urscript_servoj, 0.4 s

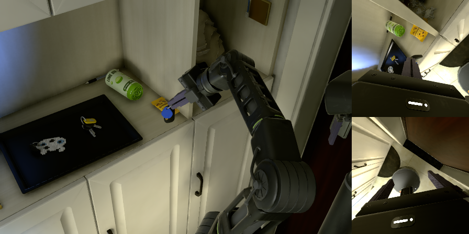R joints -89 21 -90 102 1 78 -1, 433 -199 1148, 0 0 -100, 0 -100 0, 110. L joints -115 42 -125 112 -19 62 -33, 411 345 1260, 30 60 -75, -32 -67 -67, 3. Torso joints 589. Camera -447 264 1985, 74 7 -67, 11 -99 2
servoj([-1.5606, 0.3584, -1.5687, 1.7753, 0.0097, 1.3623, -0.0097]) # right
rq_move(0) # right
servoj([-2.0000, 0.7353, -2.1730, 1.9543, -0.3400, 1.0884, -0.5747]) # left
rq_move(248) # left
set_torso([0.589])

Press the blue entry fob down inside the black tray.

servoj([-1.5633, 0.3583, -1.5704, 1.7772, 0.0092, 1.3601, -0.0088]) # right
servoj([-1.8739, 0.6620, -2.3096, 1.9273, -0.3531, 0.9615, -0.7291]) # left
rq_move(245) # left
